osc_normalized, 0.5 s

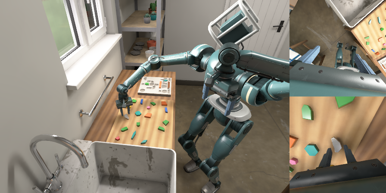R 586 -328 49, -1 0 -100, 100 -7 -1, 38. L 381 239 451, 0 0 -100, 0 -100 0, 110. Base. Camera 867 614 887, -35 -74 -58, -90 44 -3

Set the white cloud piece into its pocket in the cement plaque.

[-0.001, 0.008, -0.114, 0.000, 0.000, 0.000, 0.30, 0.000, 0.000, 0.000, 0.000, 0.000, 0.000, -1.00, 0.000, 0.000, 0.000]
